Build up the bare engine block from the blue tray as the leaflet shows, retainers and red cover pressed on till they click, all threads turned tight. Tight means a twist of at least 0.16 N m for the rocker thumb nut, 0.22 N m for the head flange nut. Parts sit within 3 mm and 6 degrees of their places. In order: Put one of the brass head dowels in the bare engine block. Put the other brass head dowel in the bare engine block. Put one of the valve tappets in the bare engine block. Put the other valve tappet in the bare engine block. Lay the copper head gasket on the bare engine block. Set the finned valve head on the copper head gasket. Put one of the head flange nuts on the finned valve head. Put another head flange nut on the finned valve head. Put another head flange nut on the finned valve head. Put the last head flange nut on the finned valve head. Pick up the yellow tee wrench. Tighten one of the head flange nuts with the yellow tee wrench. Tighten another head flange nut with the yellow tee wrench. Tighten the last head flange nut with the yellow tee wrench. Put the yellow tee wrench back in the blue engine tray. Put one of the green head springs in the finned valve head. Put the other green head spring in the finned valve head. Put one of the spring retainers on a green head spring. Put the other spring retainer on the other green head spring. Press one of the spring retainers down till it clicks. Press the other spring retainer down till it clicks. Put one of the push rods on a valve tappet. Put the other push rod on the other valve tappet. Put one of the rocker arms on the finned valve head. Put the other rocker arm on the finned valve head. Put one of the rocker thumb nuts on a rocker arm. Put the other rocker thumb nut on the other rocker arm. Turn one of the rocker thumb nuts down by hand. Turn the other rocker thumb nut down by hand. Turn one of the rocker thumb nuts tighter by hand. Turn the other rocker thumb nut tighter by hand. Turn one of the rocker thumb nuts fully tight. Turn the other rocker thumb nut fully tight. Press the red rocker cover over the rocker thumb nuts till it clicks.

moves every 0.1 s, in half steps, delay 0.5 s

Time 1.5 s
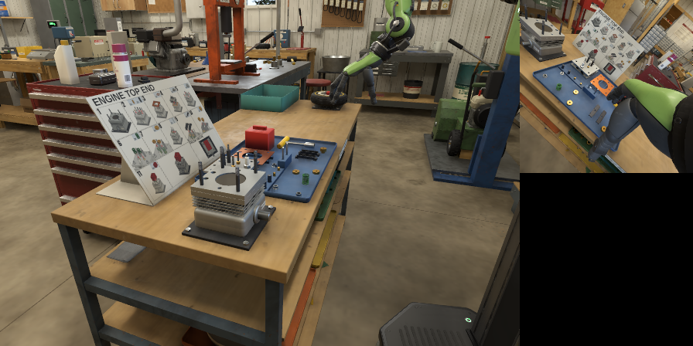C525 R571551495500600500401500514096t515488623i521606624m504606625r487607622e600437522

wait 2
R498498501
R497496503501500502500
R496494506499502504500
R492492509499502504500
R491490511499502504500
R490488514500504506500
R488484516499504509500
R485482519499504509500
R484480522499506511500
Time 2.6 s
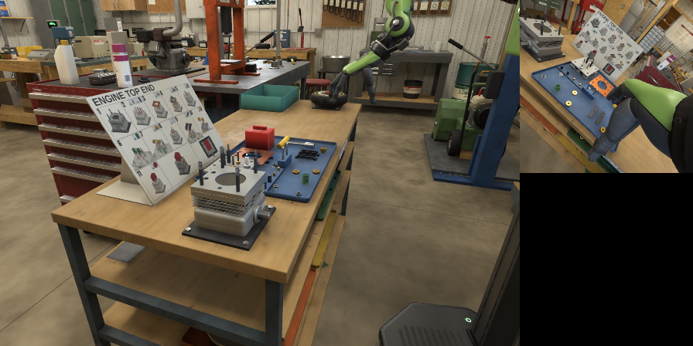C525 R570551496499600500401499515096t515488623i521606624m504606625r487607622e601437523

R485478524499506511500
R483476524498506513500
R482474529498506513500
R484474530499508515500
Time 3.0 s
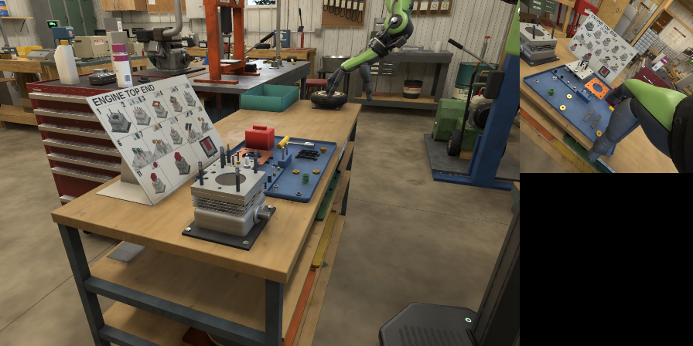C525 R567547499493600499402493518096t515488623i521606624m504606625r487607622e608437529

R484472530499508515500
R483470531499508515500
R483470533497508516500
R486472534497510518500
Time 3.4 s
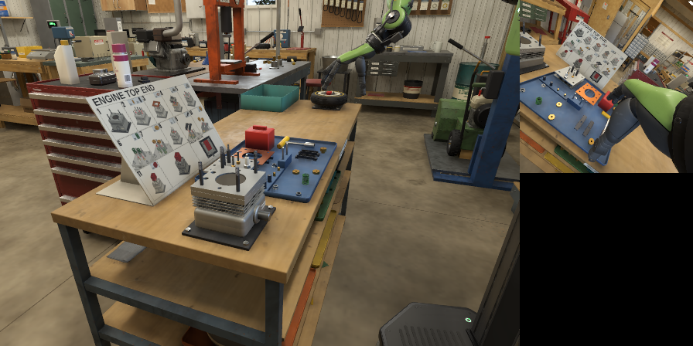C525 R564543503486599499403486521096t515488623i521606624m504606625r487607622e615438534

R486472534495510518500
R486472534495510518500
R485472532495510518500
R487472531496510520500
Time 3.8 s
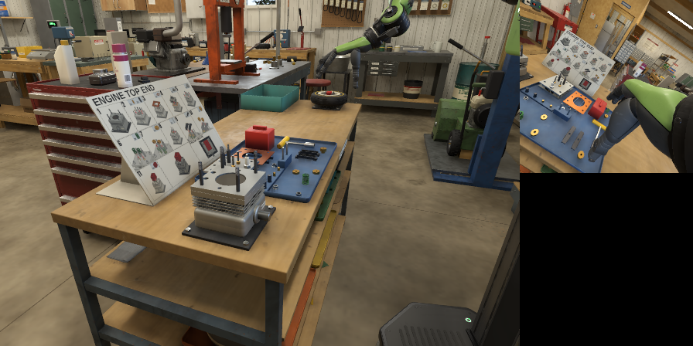C525 R560538510475597498407476527096t515488623i521606624m504606625r487607622e627442541

R488474529494510521500
R488478529494510521500
R487480525493510519500
R486480521493510519500
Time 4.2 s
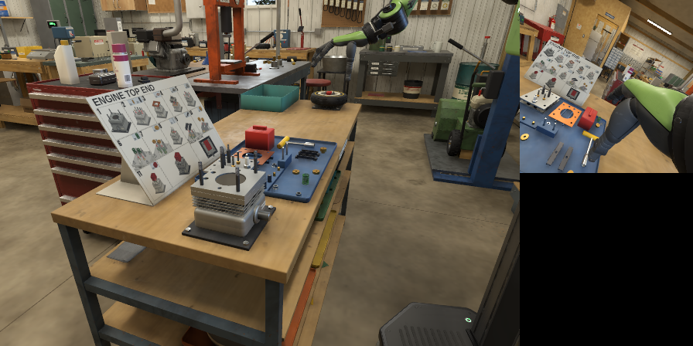C525 R556531517462593498413466534096t515488623i521606624m504606625r487607622e641451548

R483482518492510519500
R481484514490510520500
R480486509490508520500
R478488503490506520500
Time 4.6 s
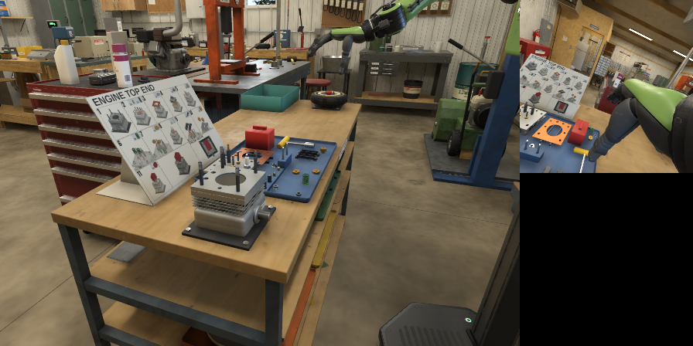C525 R552525525448585497422454543096t515488623i521606624m504606625r487607622e656471552

R474488498490506520500
R470488493487508519500
R469490489483510518500
R467494488476514516500
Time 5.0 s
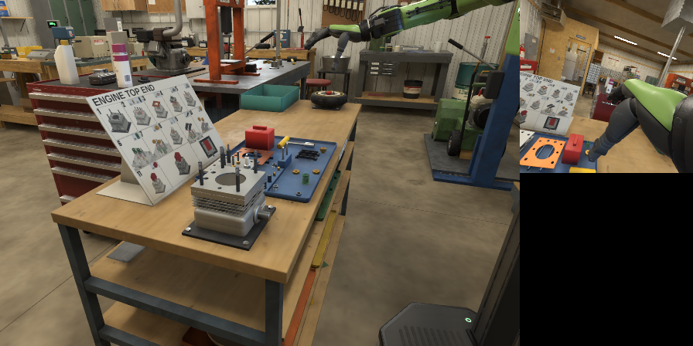C525 R548521528436577496433447552096t515488623i521606624m504606625r487607622e662492549

R468498485469516514500
R466502479464516512500
R464504474465516509500
R462510468473512502500
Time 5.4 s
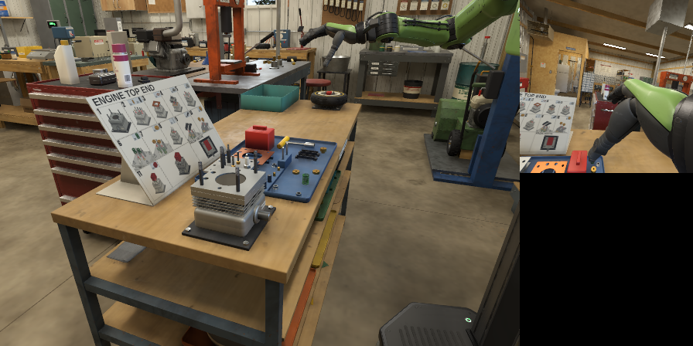C525 R543519528427568493442444559096t515488623i521606624m504606625r487607622e662509543

R461522469491506490500
R464532472512498477500
R469538474524492471500
R473538475530488467500
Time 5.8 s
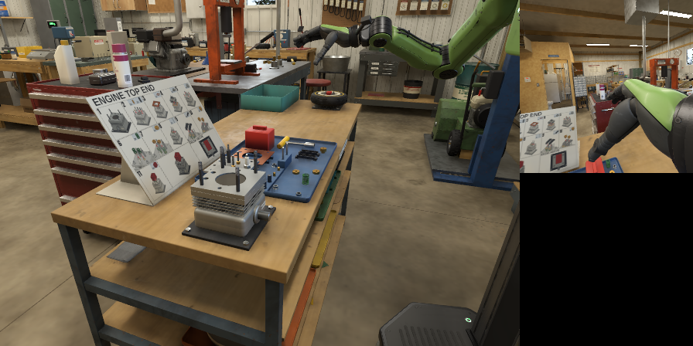C525 R535518524419557487456455578096t515488623i521606624m504606625r487607622e650535525

R477536474531484467500
R480534471532480469500
R480534469533478471500
R481530466531476471500
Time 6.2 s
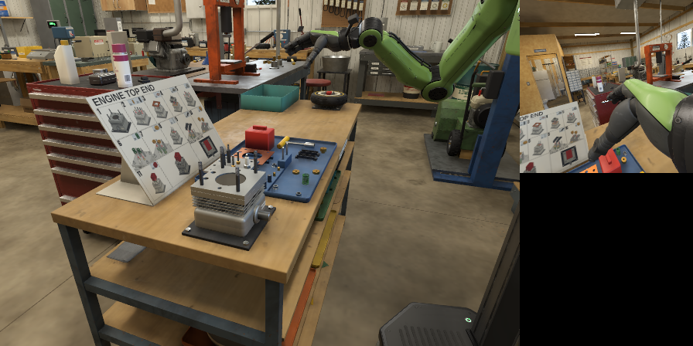C525 R528523518423562487456462581096t515488623i521606624m504606625r487607622e639543512

R482526462529474472500
R481522460528472474500
R482518457528472474500
R484516457526470477500
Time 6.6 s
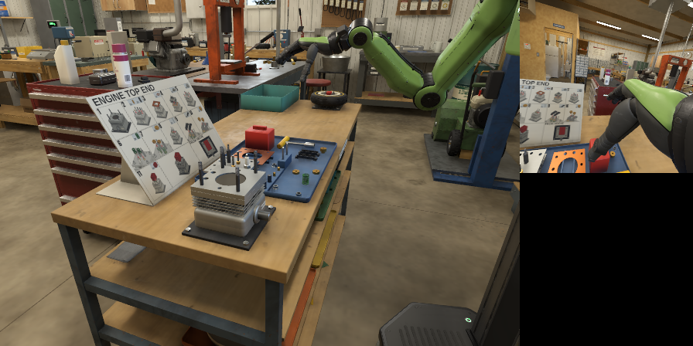C525 R523532512442582497436457563096t515488623i521606624m504606625r487607622e627547499

R483512455525470479500
R483510455523468480500
R485506454524468482500
R486504456522468484500
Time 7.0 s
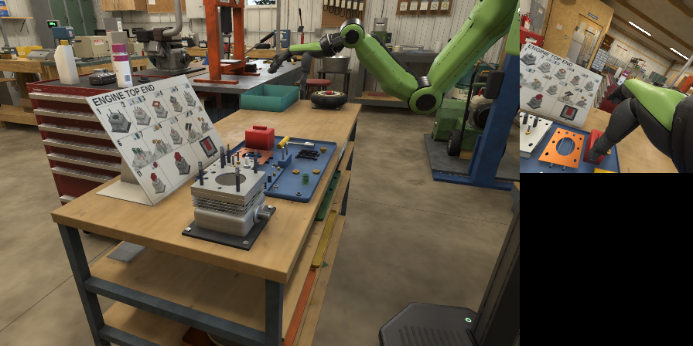C525 R520538505457590505419459543096t515488623i521606624m504606625r487607622e620548491

R487502458521470487500
R487500460519470488500
R489498459517472488500
R489498459516472491500
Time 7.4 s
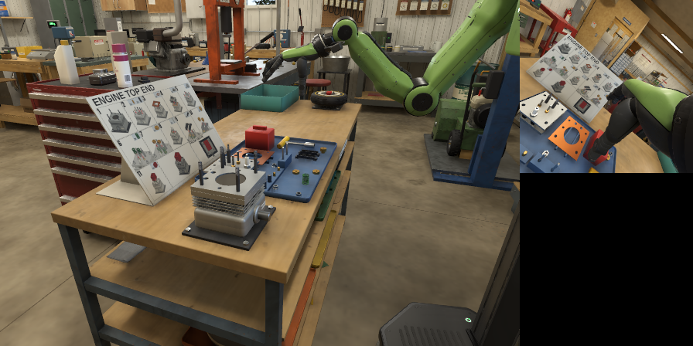C525 R517541497470594515407468517096t515488623i521606624m504606625r487607622e613547482

R490498463515474493500
R492496467515476493500
R492494469513478494500
R493496473511480494500
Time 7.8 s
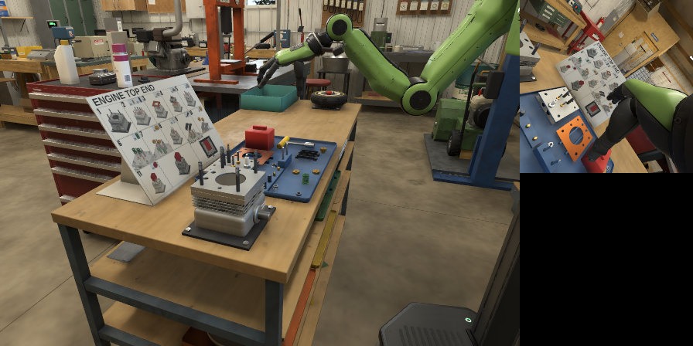C525 R514541487476594525403479487096t515488623i521606624m504606625r487607622e606544473

R494496475510482497500
R495494478508484498500
R496496482506488498500
R498498486506490498500
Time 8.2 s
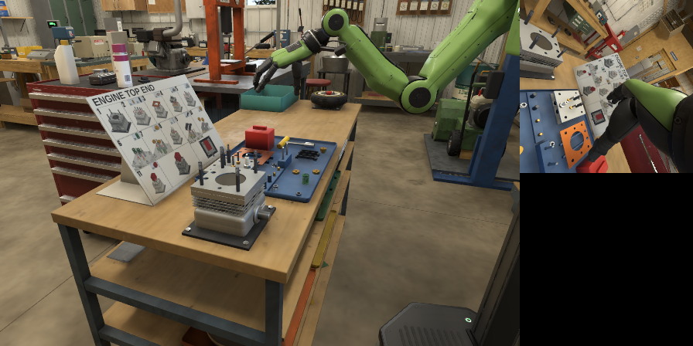C525 R513541481476592530406486469096t515488623i521606624m504606625r487607622e603542469

R498498488504492499500
R499498492502494499500
R499498496
hold
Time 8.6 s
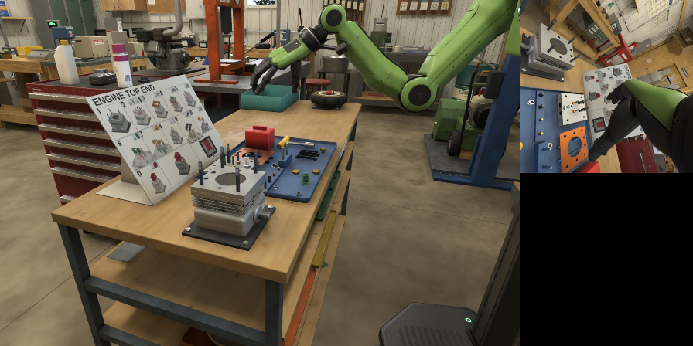C525 R511540476475591534411492456096t515488623i521606624m504606625r487607622e601540465

R500500500500500500500
hold
hold
hold
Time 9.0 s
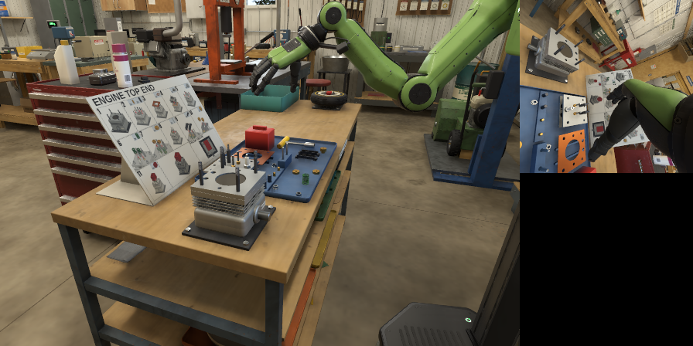C525 R511539473473590535414494450096t515488623i521606624m504606625r487607622e600540463

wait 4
Rm500499500
Ri498500500m500485500r500492501
Ri496500500m500453485r500462496
Ri495500500m501446465r502438471
Rm502460454r502448450
Ri498500500m502484466r503475455
Rr501496475
hold
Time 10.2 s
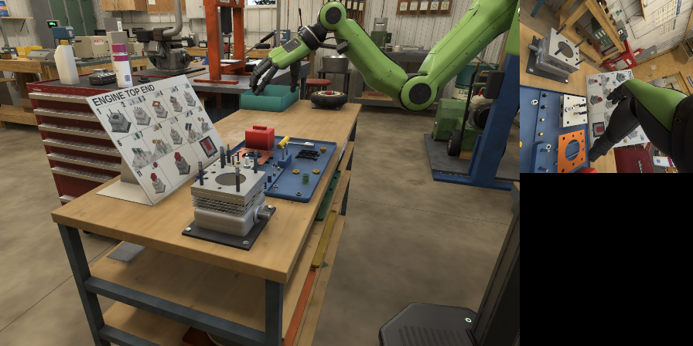C525 R511539473473590535414494450096t515488623i520606624m504595625r487600622e600540463

Rm500500498r500501496
R498512501t500508501i500492501m500500499
R494536502500502500500t500512501i500489501
R490562503t500514501i500487501
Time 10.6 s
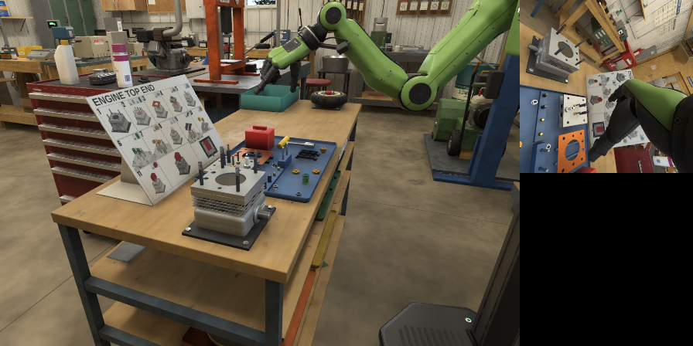C525 R511539473473590535414494450072t515488623i516604624m506545580r490540576e600540463

R489586506500504500500t500513500i500486500
R494598506500504500500t500513500i500486500
R499602504500504500500t500513500i500488500
R506600504500504500500t500512500i500488500
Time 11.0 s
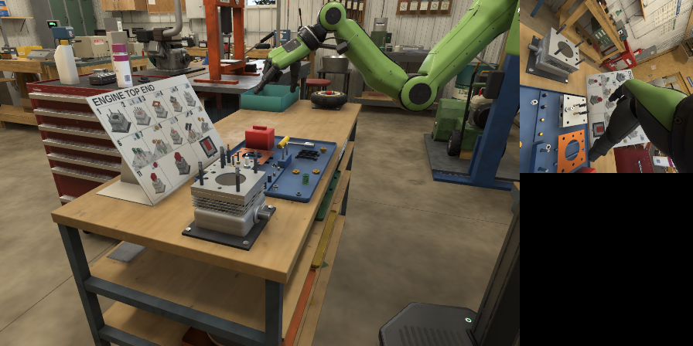C525 R511540473473590535414494450068t515490624i515603625m506544574r490540567e600540463

R509600503t500510500i500488500
R516598503501504502500t500509500i500488500
R520598504t500509500i500496500
R521586502500502500500t500508500i500495500
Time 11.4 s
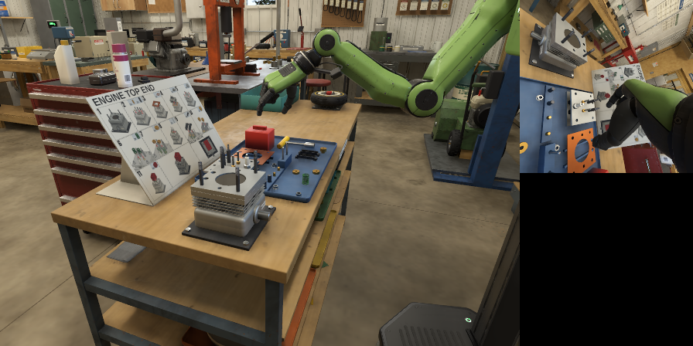C525 R509557474475590536412494452041t515508624i515584625m506544574r490540566e606544464

R519566500500502500500t501508498i501490498m500500499r500500499
R515542500t500502500i500497500m499500500r500500499
Rt501509498i501492498m500500499
Rt501520493i502483493m500500497r500500497
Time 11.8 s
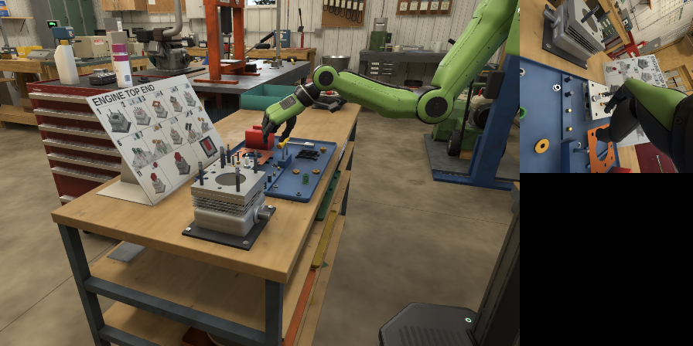C525 R511578475476590536411494454020t515521624i515569625m506544574r490540566e614549464

Rt499498501i499503501m500500501r500500501
R500500500
Ri498511503m500500502r500500502
hold
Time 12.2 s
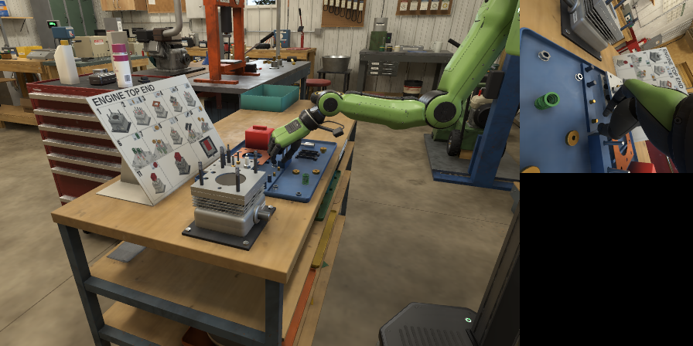C525 R515593476476590537410494456007t516530624i516561624m506544574r490540566e619551464

hold
R500516500
R497530499
R498526501
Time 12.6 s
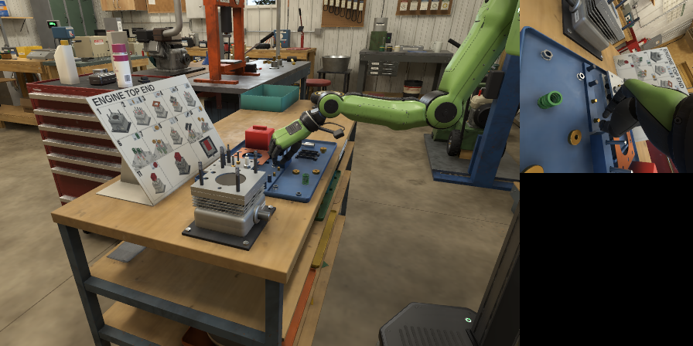C525 R515593476476590537410494456003t515533624i516560625m506544574r490540566e619551464

hold
hold
hold
R500504500t500506499i500497500
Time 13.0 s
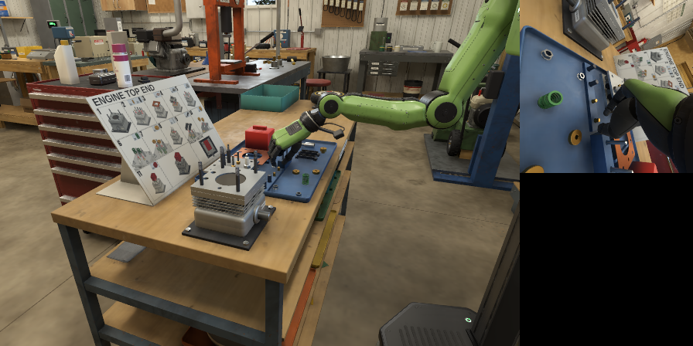C525 R515594476476590537410494456009t515529625i515564625m506544574r490540566e619551464

R500502500t500507500i500496501
Ri500496500
R498502501500500500500t500507500i501494500
Rt500509499i501493500
Rt500509499
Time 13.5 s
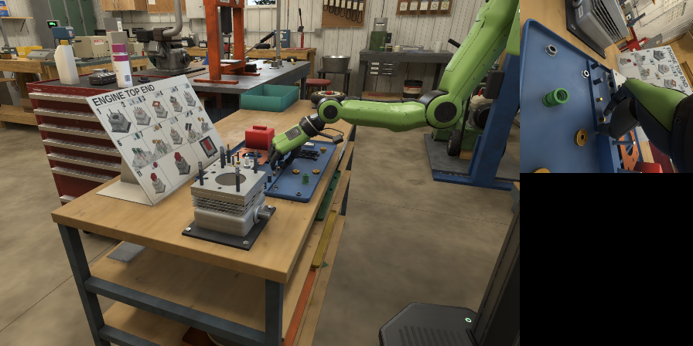C525 R515597476476590537410494456009t515529625i515564625m506544574r490540566e619551464

Rt500511498i501494499
Rt500509497i501495498r500500499
Rt500511496i501493497m500500497r500500497
hold
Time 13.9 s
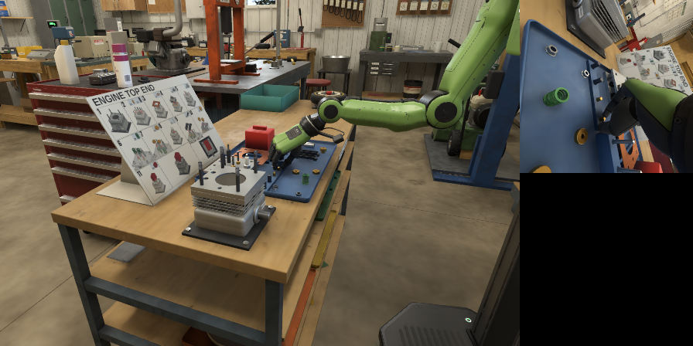C525 R515597476476590537410494456004t515532626i516559626m506544574r490540566e619551464

Rt500512497i501492498r500500498
Rt501506498i501496499
Rt501499499i500502499m500500502r500500502
R501502497t501494500i499507499m500500503r500500503
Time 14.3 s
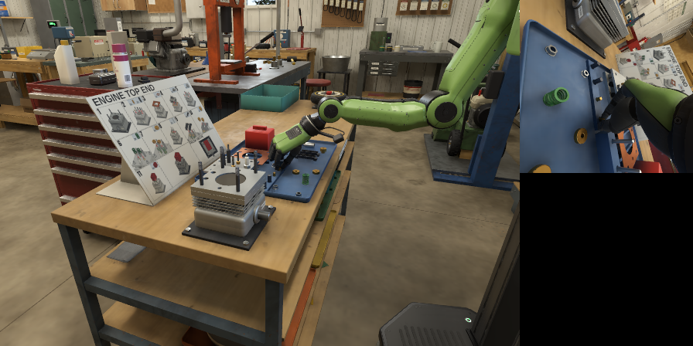C525 R515597476476590537410494456000t515534626i516555626m506544574r490540566e619551464

Rt501494500i499507499m500500502
Rt501494500i499506500m500500501
Rt501495500i499502500
hold
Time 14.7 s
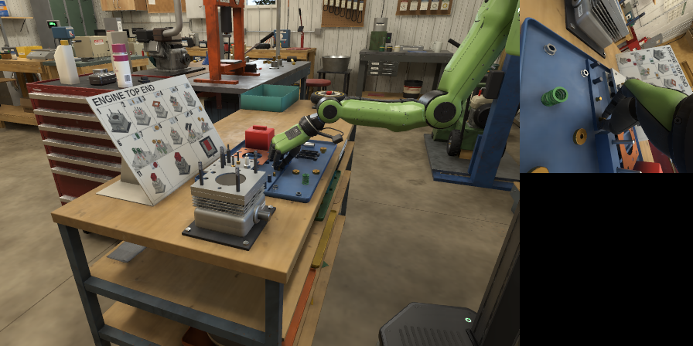C525 R515597476476590537410494456000t514537625i516556626m506544571r490540563e619551464

Rt502496501
Rt502497501
hold
R500500500497502499500t500501500
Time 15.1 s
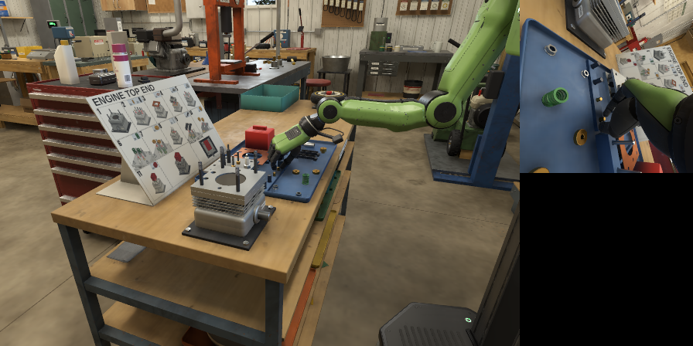C525 R515597476476590537410494456005t514533624i515562625m506544574r490540566e619551464

R498498501496504499500
R498498501496504499500t499502500
R498498501496504499500t500506499i501496499m500500499
R500498500495504497500t500509498i501492498m500500497r500500497
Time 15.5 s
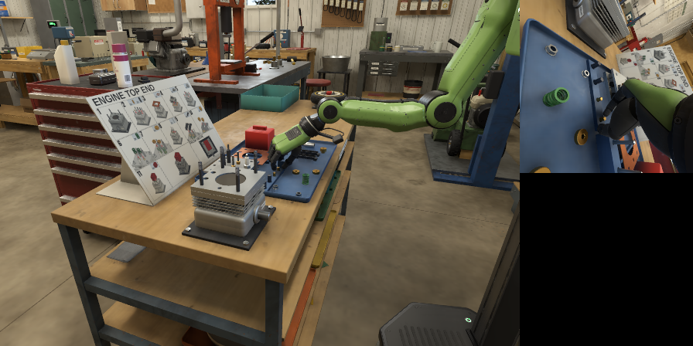C525 R515597476476590537410495456010t516528624i515563625m506544574r490540566e619551464

R498498501495504497500t500510498i501492498
R498498501496504499500t499498501i499504502m500500501r500500501
R498498501496504499500t500494502i499507502
R501498502496504499500t500493501i499506501
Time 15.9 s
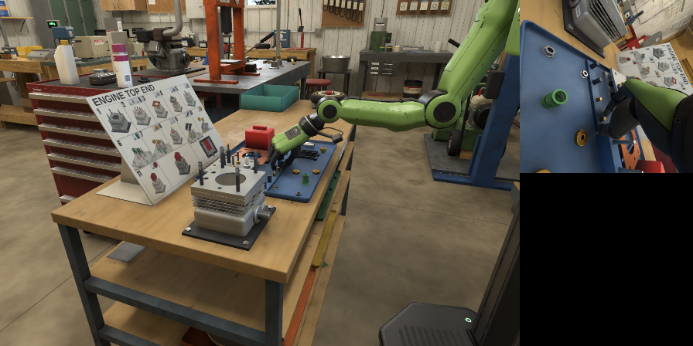C525 R515597476478591535409494458009t515529624i515563625m506544574r490540566e619551464

R501498502497504499500t501497500i500502500
R500498500497504497500
R498498501495504497500t500501500
R498498501496504499500
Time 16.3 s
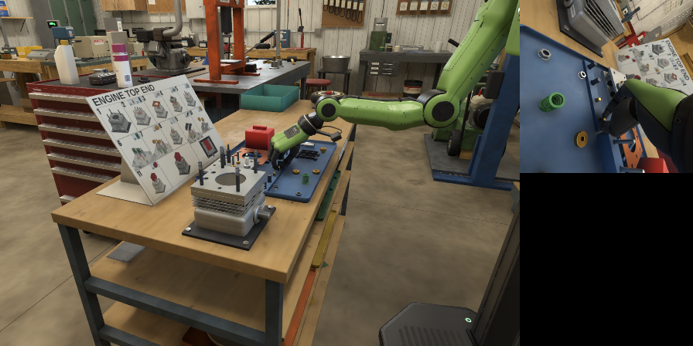C525 R515597476480592533408494461000t515536623i516558624m506544572r490540564e618551465

R500498500496504499500
R500498500495504497500
R500500500497504497500
R500504500497504499500
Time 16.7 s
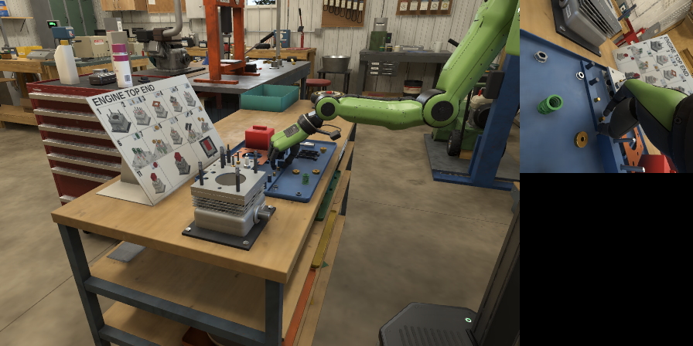C525 R515596476482593531407494464008t515530624i515563625m506544574r490540566e617550465

R500508500
R500508500
hold
R500502500
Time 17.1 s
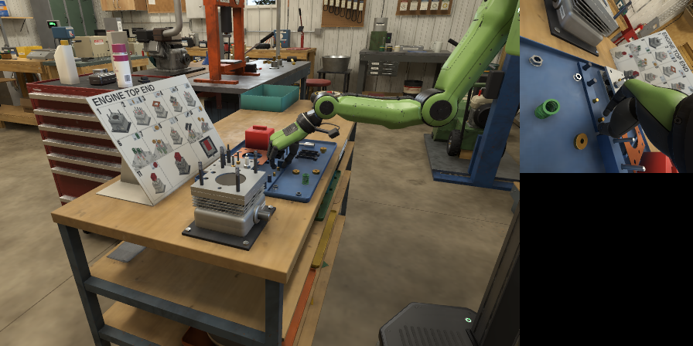C525 R515596476484595529406494467008t515531625i516563625m506544574r490540566e616550465

hold
hold
R499500498500500500500t500505500i500495500
R499498498
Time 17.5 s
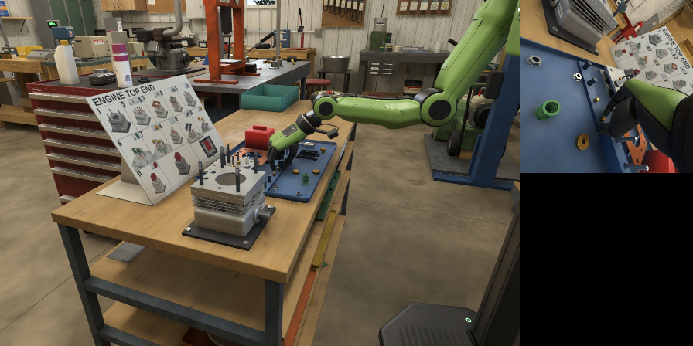C525 R515597476485595528405494469008t515531625i516563625m506544574r490540566e616550466

Rt500506500i501495500
Rt500506500i501495500
R499500498t500507499i501495500
Rt500508499i500494500
Rt500505498i500496498
Rt501508497i501493497m500500498r500500498
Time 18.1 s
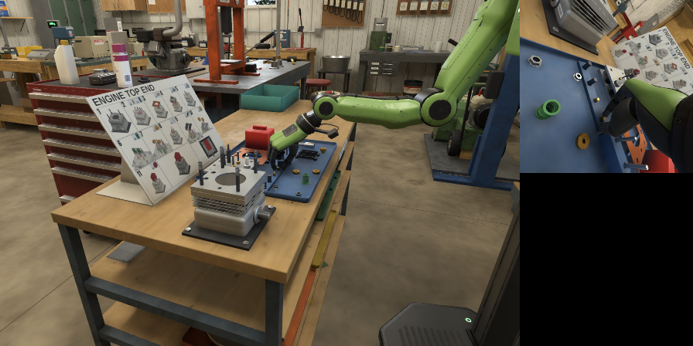C525 R515597476485595528405494469004t515533625i516559626m506544574r490540566e616550466

Rm500500497r500500497
Rt501510498i501493498m500500497r500500497
Rt501507499i501495499
Rt500502500i500498500m500500501r500500501
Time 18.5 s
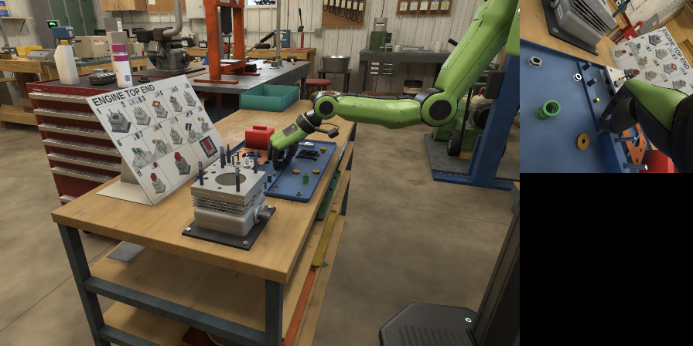C525 R515597476485595528405494469000t515536625i516556626m506544574r490540566e616550466

Rt500498500i500500499m500500502r500500502
Rt500496500i500501499
Rt501495499i500502499
Rt501495500i500504500
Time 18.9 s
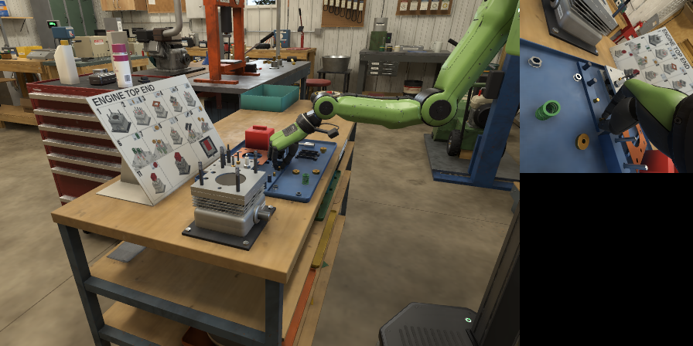C525 R515597476485595528405494469000t515537625i516556626m506544571r490541563e616550466

Rt500495500i499505500m500500501
Rt500498500r500500501
hold
Rt500501500
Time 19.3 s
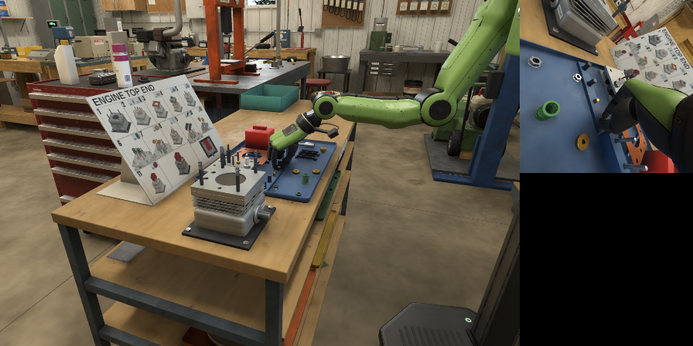C525 R515597476485595528405494469000t514536625i516557626m506544573r490540565e616550466

hold
R500500500497502499500
R500500500496506499500
R498500501494508500500
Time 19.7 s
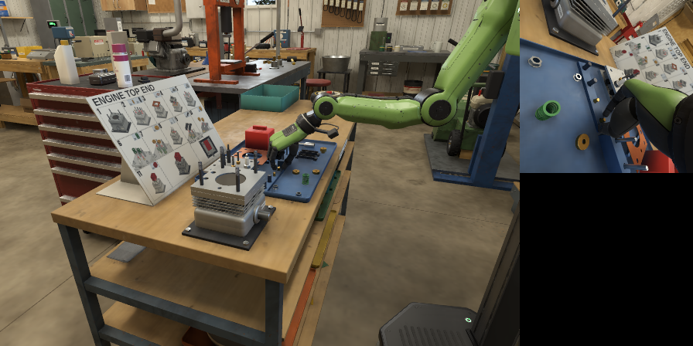C525 R515597476485595527405494469007t515530625i515562625m506544574r490541566e616550466

R500500500494508500500
R500498500493508498500
R501498502493506498500
R499498503494506500500
R498500501494508500500
